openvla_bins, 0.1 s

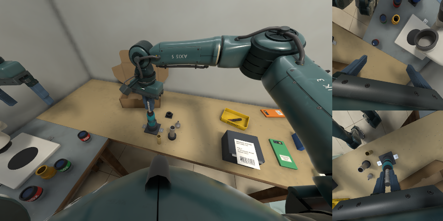R -70 -16 468, -1 70 71, -91 -30 29, 13. L -449 -31 364, 0 70 72, -100 3 -3, 110. Base. Head -3 46. Camera 481, 0 -70 -72

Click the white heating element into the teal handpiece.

128 126 126 128 128 128 0 128 128 128 128 128 128 255 128 128 128 128 128
